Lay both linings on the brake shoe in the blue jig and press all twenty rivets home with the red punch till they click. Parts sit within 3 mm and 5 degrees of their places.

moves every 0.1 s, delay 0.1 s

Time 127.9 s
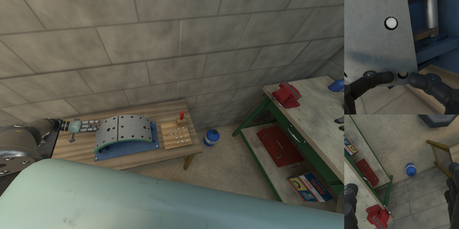C556 R632575285500600499402500518126t500425645i523574647m500574647r477574647e558491290 L373686344580557516441579514018t500518628i523399631m500482631r477399630e377594289 E510556

L501495498r500503503
L497484497500500501500t500499500m500502499r500501501
L498474496500501503500t500503501i500498498m500497501r500498498
L508470497500502504500t500504501m500495502r500497497
L519471498500502505500
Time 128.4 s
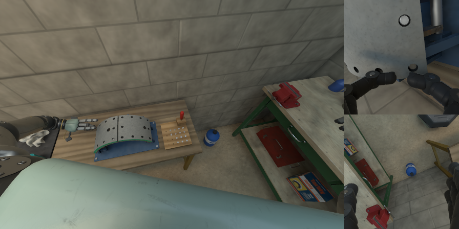C556 R632575285500600499402500518126t500425645i523574647m500574647r477574647e559491289 L374678344578560515438577515017t500518629i523399631m500484630r477399630e367578285 E510556

L523473498500502505500i500497497
L530470499500502506500m500499500e486466487
L542464501500504508500t500501500
L553460499500506511500
L560463499501507513500
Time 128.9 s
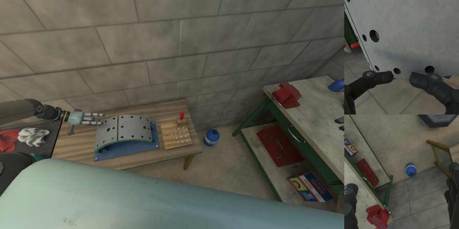C556 R632575285500600499402500518126t500425645i523574647m500574647r477574647e559491289 L393661344570571511428567518021t500520629i523400631m500482631r477398629e359558275 E510556

L564471499500507514500
L566481500500507514500
L568491500500507514500
L567502501500507514500
L567511500500507514500
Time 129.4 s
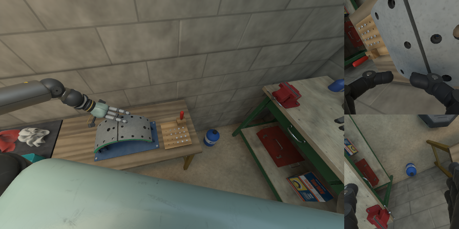C556 R631575285500600499402500518126t500425645i523574647m500574647r477574647e558491290 L427654344549587504416546529021t500520629i523400631m500482631r477398629e361557282 E510556

L565518500501507514500e531511555
L563525499501506513500e540513559
L559530499501506512500
L556534499501506512500
L554537499501505512500
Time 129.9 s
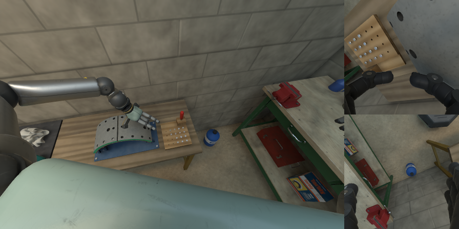C556 R631574285500600499402500518126t500425645i523574647m500574647r477574647e558491289 L460669344527596500412525540021t500520629i523400631m500482631r477398629e383565311 E510556

L552540500501505512500
L552542500501505511500e574525535
L550543500501505511500
L547544499501505510500
L542541499501504509500
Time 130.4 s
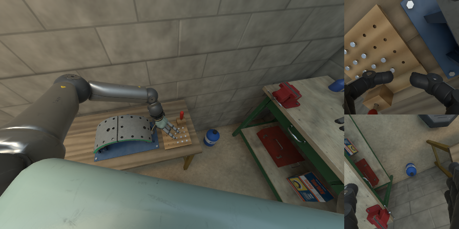C556 R631575285500600499402500518126t500425645i523574647m500574647r477574647e557491289 L486693344507600499413507548021t500520629i523400631m500482631r477398629e422580327 E510556

L532533499501503506500
L519525499501502504500
L507520499
L501514499
L499506500
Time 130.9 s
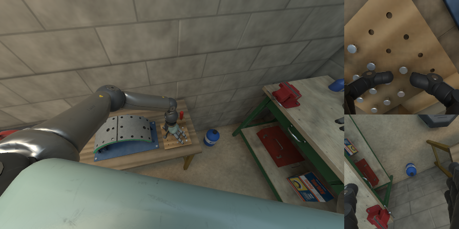C556 R631575285499600499402500518126t500425645i523574647m500574647r477574647e557491289 L496707344499600499414500551021t500520629i523400631m500482631r477398629e441589325 E510556

L499501500
hold
hold
hold
hold
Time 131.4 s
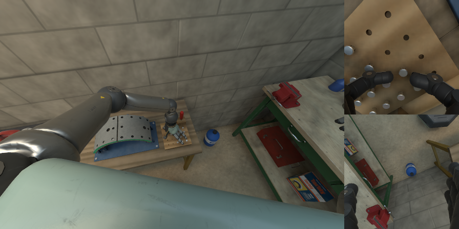C556 R631575285499600499402499518126t500425645i523574647m500574647r477574647e557491289 L496707344500600499414500551021t500520629i523400631m500482631r477398629e441589325 E510556

L497499500
hold
L498500499
hold
hold
L500500498t500498500i500498498m500502500
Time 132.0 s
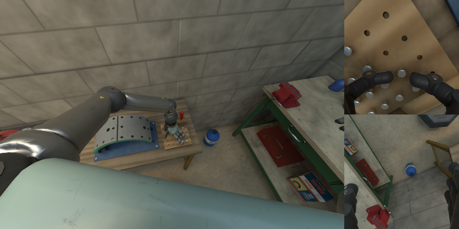C556 R631575285499600499402500518126t500425645i523574647m500574647r477574647e557491289 L495708344500600499414500551021t500520629i523400631m500482631r477398629e441589325 E510556

L500500496t500495500m500505500
Lm500505500
Lt500496500m500505500
L499500499t500497500m500505500
Lt500497500m500505500
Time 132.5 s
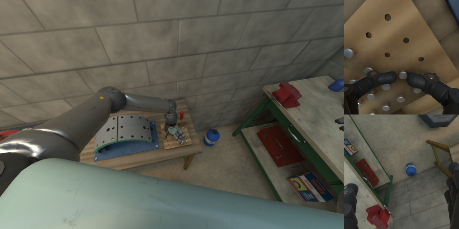C556 R631575285499600499402500518126t500425645i523574647m500574647r477574647e557491289 L495708344500600499414500551010t500515629i523400632m500488631r477398629e441589325 E510556

Lt500497500m500505500
L499499499t500500499m500502499
L499498499t500498498i500500499m500505497r500503503
L499498499i500502502r500505504
L499496499t500497498i500504503m500505497r500506505
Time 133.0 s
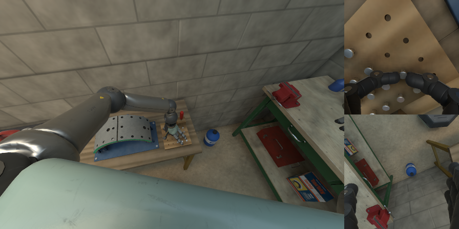C556 R631575285499600499402500518126t500425645i523574647m500574647r477574647e557491289 L495708343500600499414500551006t500514629i523403634m500491630r477400631e440589325 E510556

L499492499i500503502r500506505
L497481499i500503502r500506505
L492470499501500499500i500504503r500507505e484481508
L477462499500498496500t500497499i500505504r500506504
L461458498499496494500
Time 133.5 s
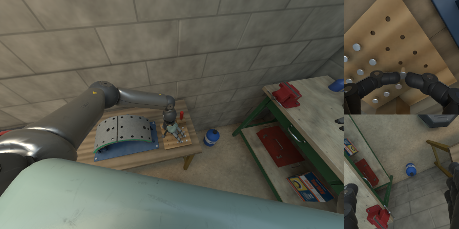C556 R631575285499600499402499518126t500425645i523574647m500574647r477574647e557491289 L491696343502600500414502550006t500514629i523408638m500491630r477409638e430582328 E510556

L452457499499495492500i500501501r500504503
L451458499499494492500i500498498r500504502
L449460499499494492500
L449461499499495491500e436474471
L448464499499495491500e440474465
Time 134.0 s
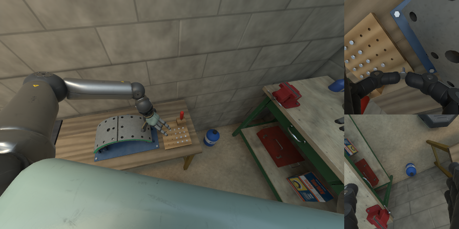C556 R631575285499600499402500518126t500425645i523574647m500574647r477574647e558491289 L466673344517598500410516541006t500514629i523411640m500491630r477415641e393568318 E510556

L446466499499494491500
L444470499499493491500
L442473500499493490500
L440478500499494490500
L439482500499493490500
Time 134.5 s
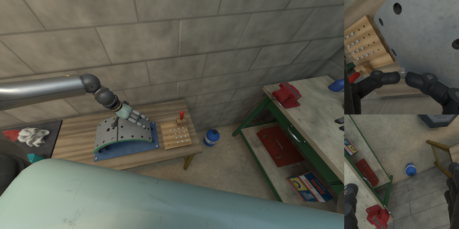C556 R631575285499600499402500518126t500425645i523574647m500574647r477574647e558491289 L435658344534594502410532530006t500514629i523412641m500491630r477414641e366558292 E510556

L438489499499493490500
L437495499500493490500
L438502500500493490500
L439509500500493490500
L440517500500493490500
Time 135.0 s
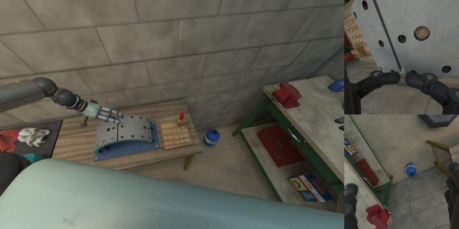C556 R631575285500600499402500518126t500425645i523574647m500574647r477574647e558491290 L401656345551586507415549518006t500514629i523412641m500491630r477414641e358556275 E510556

L442523500499493490500
L451525500499494492500
L463524500500496494500
L483521500501497497500
L500516500500498499500e505507509
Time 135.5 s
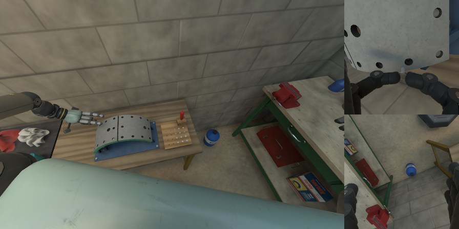C556 R632575285500600499402500518126t500425645i523574647m500574647r477574647e559491289 L378669345562578511421561510006t500514629i523412641m500491630r477414641e361562280 E510556

L505508499e503502507
hold
hold
L501499499
hold
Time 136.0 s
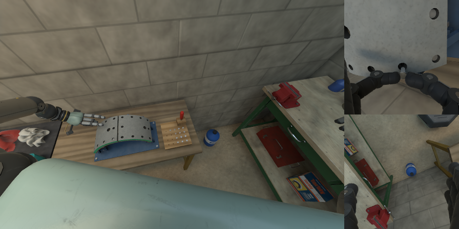C556 R632575285500600499402500518126t500425645i523574647m500574647r477574647e558491290 L379672345562578512421561509006t500514629i523412641m500491630r477414641e362562282 E510556

hold
L502499499
hold
L502498499
hold
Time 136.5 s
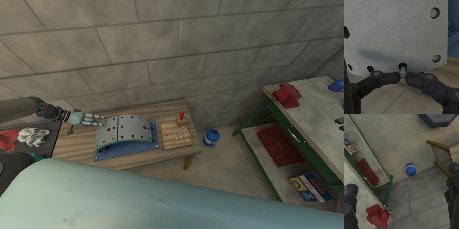C556 R632575285500600499402500518126t500425645i523574647m500574647r477574647e558491289 L380672346562578512421561509006t500514629i523412641m500491630r477414641e362562281 E510556

hold
hold
L501500498
L503502498
L504503498
L504503499
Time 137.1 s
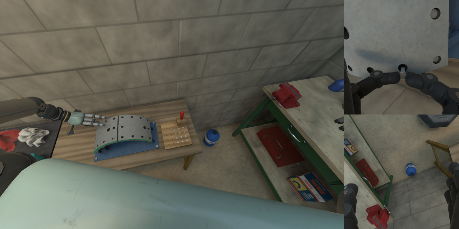C556 R632575285500600499402500518126t500425645i523574647m500574647r477574647e558491290 L380673345562578512421561509006t500514629i523412641m500491630r477414641e362563282 E510556

L504503499
L504503499
L504503499
L504503500
L504502500
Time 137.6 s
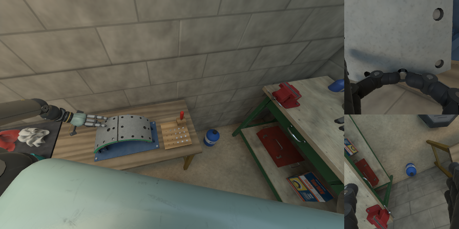C556 R632575285500600499402500518126t500425645i523574647m500574647r477574647e558491290 L382675346562578512421561509006t500514629i523412641m500491630r477414641e362564283 E510556

L504502499
L504502499
L503501499
L501499499
hold
hold
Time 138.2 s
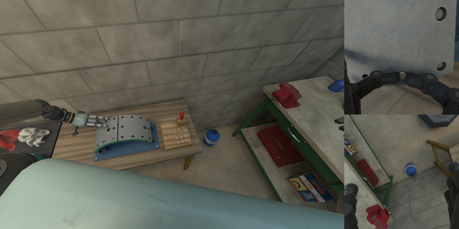C556 R632575285500600499402500518126t500425645i523574647m500574647r477574647e559491290 L383676346562578512421561509006t500514629i523412641m500490630r477414641e363564283 E510556

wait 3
Lm500504498
L502500499t500499499i500498499m500502499
Lt500501500i500499500m500499500
hold
Lm500499500
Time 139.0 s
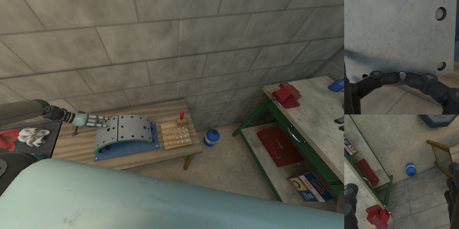C556 R632575285500600499402500518126t500425645i523574647m500574647r477574647e558491290 L383676346562578512421561509006t500514628i523412641m500490630r477414641e363564283 E510556

Lt500502500m500498500
Lt500504501i500499499m500496501
Lt500505501m500495501
Lt500506501m500495501
hold
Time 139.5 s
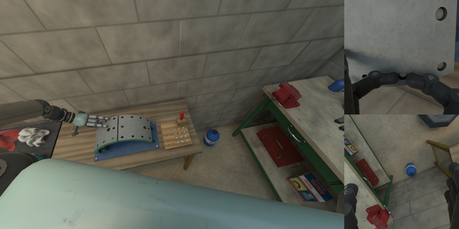C556 R632575285500600499402500518126t500425645i523574647m500574647r477574647e558491290 L383676346562578512421561509011t500516628i523416643m500487630r477414641e363564283 E510556

Lt500505501m500497501
Lt500504502
hold
Lt500502502
L501497499t500504502i500492495m500495501r500496498
L500487498501502501500i500488492m500494501r500490494
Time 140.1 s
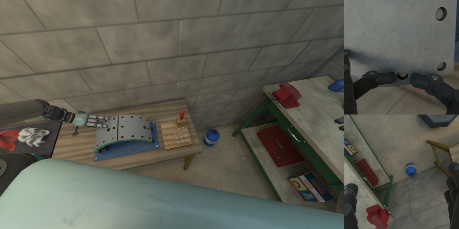C556 R632575285500600499402500518126t500425645i523574647m500574647r477574647e558491290 L383676346562578512421561509020t500521629i523415643m500484630r477414641e362564283 E510556

L503476498501504502500t500504502i500485489m500497501r500488492
L522468499502507505500t500499500i500490492r500489492
L545466501503511508500t500497499i500496496m500501499r500492494
L558468502503515510500i500496497m500501499r500495496
L562473502503516511500i500496497
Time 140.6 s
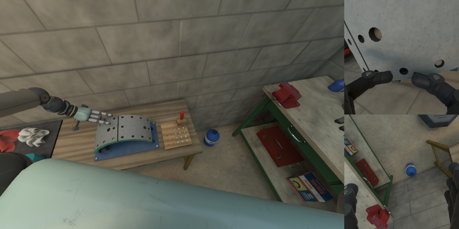C556 R632575285500600499402500518126t500425645i523574647m500574647r477574647e559491290 L399661347554584506418551525023t500521629i523405636m500481630r477399630e360557279 E510556

L564480503503516511500i500495496r500499499
L565488503503516510500i500496497
L564497503504516510500i500496496e520501540
L565504503504516511500r500498498
L563511503503515511500i500496496r500498498
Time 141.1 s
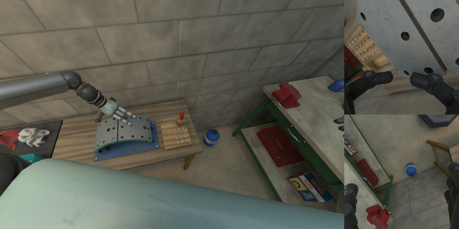C556 R631575285500600499402500518126t500425645i523574647m500574647r477574647e558492290 L433658348536593498421532552022t500520629i523401632m500481630r477399631e368558295 E510556

L563518502503515510500i500496496
L561525502504515510500i500496496
L557530502504514510500e556515547
L554535502503513509500e561517542
L551537503504513508500e563520534
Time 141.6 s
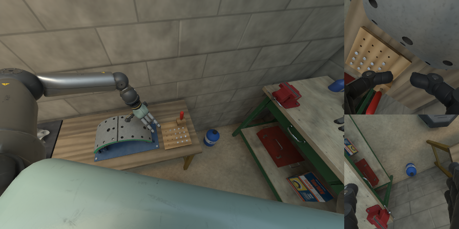C556 R631575285500600499402500518126t500425645i523574647m500574647r477574647e558491289 L464672350518598496434515574022t500520629i523402633m500481630r477399631e395565320 E510556

L549541501504512508500i500496496e567524527
L547543502503511508500
L544545502503511507500
L540543502503510506500
L531537501503508505500i500496496
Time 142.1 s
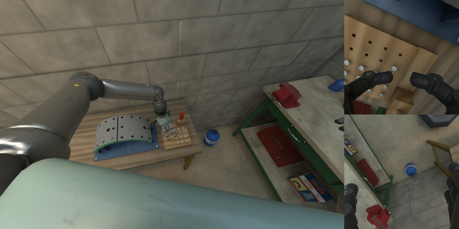C556 R631575285500600499402500518126t500425645i523574647m500574647r477574647e557491289 L488697351503600498450503587022t500520629i523402633m500481630r477399631e432580328 E510556

L520528500502505503500
L510522500
L502516500501501500500i500494494
L498509499
Li500496496
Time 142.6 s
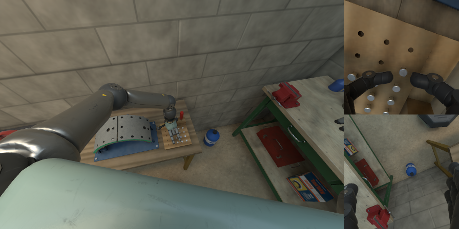C556 R631575285499600499402500518126t500425645i523574647m500574647r477574647e557491289 L494708352500600500455500589022t500520629i523401633m500481630r477399631e444587326 E510556

Li500496496
hold
Li500496496
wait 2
L498499499
Li500496496
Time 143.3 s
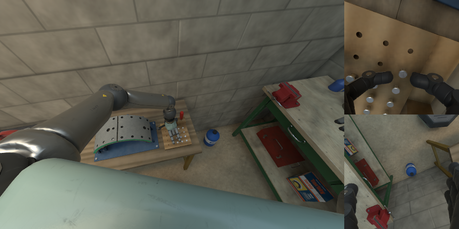C556 R631575285499600499402500518126t500425645i523574647m500574647r477574647e557491289 L494708352500600500455500589022t500520629i523402633m500481630r477399631e443587326 E510556

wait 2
L499500499t500497500m500503500r500498498
L499501499t500495500i500495496m500505500
hold
Lt500496500m500505500
Lt500497500m500505500
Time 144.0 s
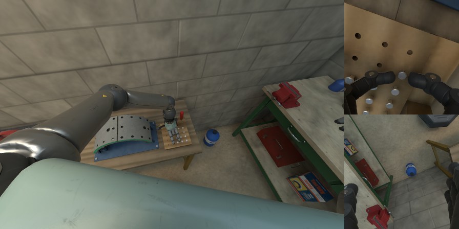C556 R631575285499600499402500518126t500425645i523574647m500574647r477574647e557491289 L493708352500600500455500589013t500516629i523399631m500485630r477400631e443587326 E510556

Lt500497500m500505500
Lt500496500m500505500
Lt500501500m500501500
L499499499t500499498i500500499m500503498r500499499
L499498499t500498498i500503503m500505497r500502501
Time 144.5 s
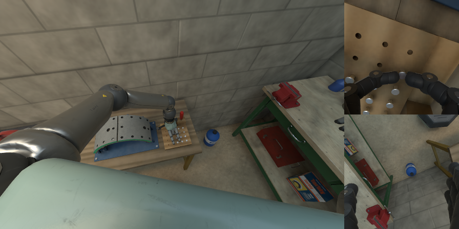C556 R631575285499600499402500518126t500425645i523574647m500574647r477574647e557491289 L493708352500600500455500589007t500514630i523398630m500489631r477400631e443587326 E510556

L499496499i500505504m500504497r500504503
L499492499t500497499i500505504m500504498r500504503
L497480498500499500500i500504503r500502501
L490468498500497499500i500505504
L472461498499493497500r500498499e457475507
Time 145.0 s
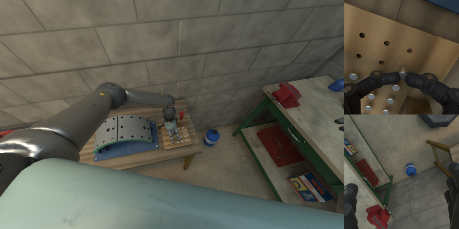C556 R631575285499600499402499518126t500425645i523574647m500574647r477574647e557491289 L493702351500600500454500589006t500514629i523405636m500491630r477409639e437582328 E510556

L455459496498488495500e440473502
L446458496497485494500i500500499m500505498
L444458496497484494500
L445460496497485494500
L445462496497485494500t500496498i500498498m500506497r500501500
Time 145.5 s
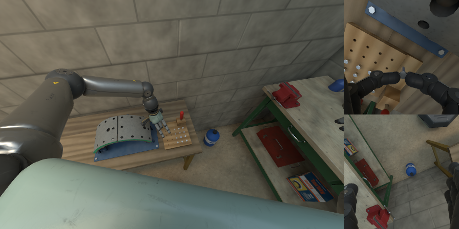C556 R631575285499600499402500518126t500425645i523574647m500574647r477574647e558491289 L468680351510599498434508575006t500514629i523411640m500491630r477407637e401568322 E510556

L443463497497484494500i500498499r500502502
L443465496497483493500i500498499r500504503
L441469496497483493500i500499499r500507504e453481459
L438473496497483493500r500504503
L437478497497482493500
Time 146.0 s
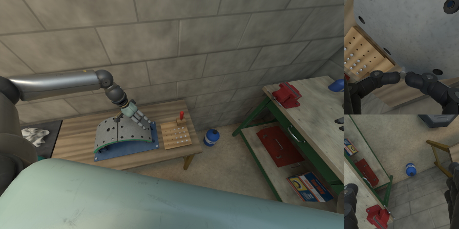C556 R631575285499600499402500518126t500425645i523574647m500574647r477574647e558491289 L437661349523597499416520551005t500514629i523411640m500491631r477413641e372558300 E510556

L435484497497481493500i500503502r500502501
L434493496497481493500i500505503r500499499
L435501496497482493500
L442508497498484493500i500502501r500501500
L453514498499486495500i500501501r500503502
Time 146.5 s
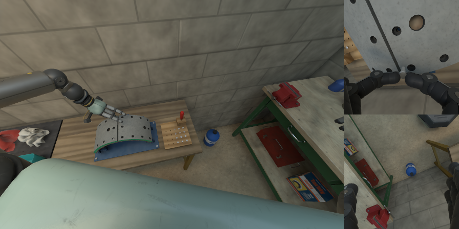C556 R631575285500600499402500518126t500425645i523574647m500574647r477574647e558491290 L402657348536593504408534518005t500514629i523416643m500491631r477412641e360556280 E510556

L474517499499491497500i500501501r500504502
L493517500i500501500r500504502
L503510500500499500500i500497498r500502501
Li500497498m500507496r500503501
L501499498i500501500
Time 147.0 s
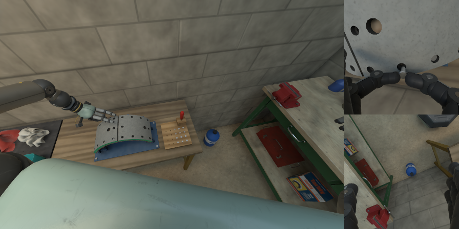C556 R632575285500600499402500518126t500425645i523574647m500574647r477574647e558491289 L392664348539592507408539507005t500514629i523415642m500491631r477417643e360557279 E510556

Li500502501
Li500502501r500503501
Li500503501
L502499499
L503499499
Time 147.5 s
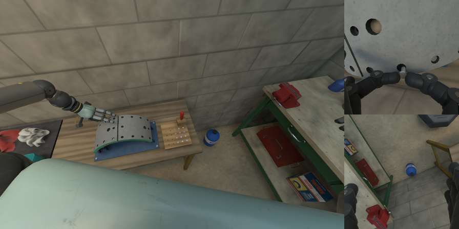C556 R632574285500600499402500518126t500425645i523574647m500574647r477574647e558491290 L392664348539592507408539507005t500514629i523418644m500491631r477422645e360557280 E510556

Li500503501
hold
hold
hold
L502500499
L504502500
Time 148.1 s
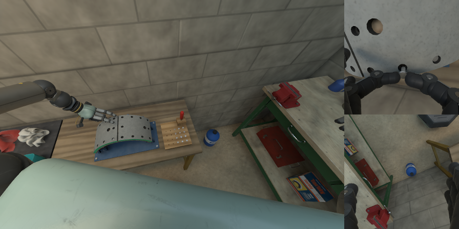C556 R631575285500600499402500518126t500425645i523574647m500574647r477574647e558491289 L393664348539592507408539507005t500514629i523421645m500491631r477422645e360557280 E510556

L504504500
L503504499
L503503499
L503503499
L502503499
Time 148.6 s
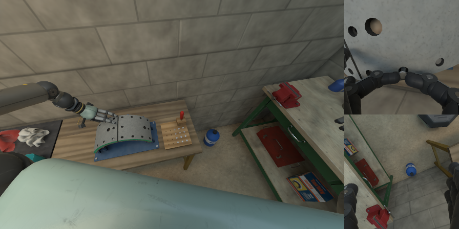C556 R632575285500600499402500518126t500425645i523574647m500574647r477574647e558491289 L394667348539592507408538507005t500514629i523422645m500491631r477422645e361558281 E510556

L502503499
L503503499
L503503499
L502502499
L501499499
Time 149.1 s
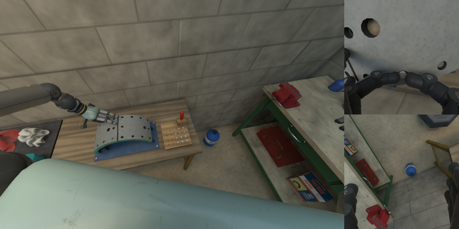C556 R631575285500600499402500518126t500425645i523574647m500574647r477574647e558491290 L395669349539592507408538507005t500514629i523421645m500490631r477422645e361559282 E510556

hold
L501499499
hold
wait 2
Lt500498499m500505497
L502500499t500499500m500502499
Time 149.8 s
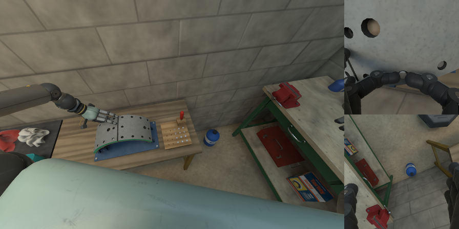C556 R632575285500600499402500518126t500425645i523574647m500574647r477574647e558491290 L395669349539592507408538507005t500514629i523421645m500491631r477422645e361559282 E510556

Lt500501500m500499500
hold
Lt500502500m500498500
hold
Lt500505500m500495500
Lt500509501i500494497m500490501r500491495
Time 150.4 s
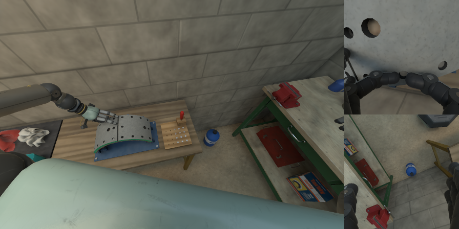C556 R632575285500600499402500518126t500425645i523574647m500574647r477574647e558491290 L395669349539592507408539507009t500515628i523421645m500489630r477422645e361559282 E510556

L500497499t500509501i500484491m500489501r500484491
L499493498t500509502i500484491m500491501r500483490
L502483496500500501500t500503501i500486491m500497500r500488492
L510475494500501502500t500498500i500490492m500502500r500491493
L533475491500503504500i500493494r500493494
